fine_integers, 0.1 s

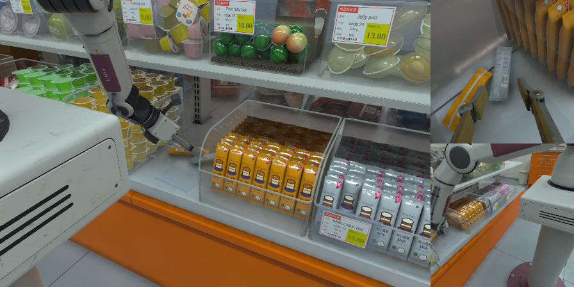R 701 179 64, 60 -35 -72, -50 -87 0, 55. Camera -36 -296 554, 78 42 -48, 47 -88 0
70150,17902,6373,26519,-7083,10687,5504

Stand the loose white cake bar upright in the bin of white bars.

70985,17727,4870,26528,-7066,10699,5503
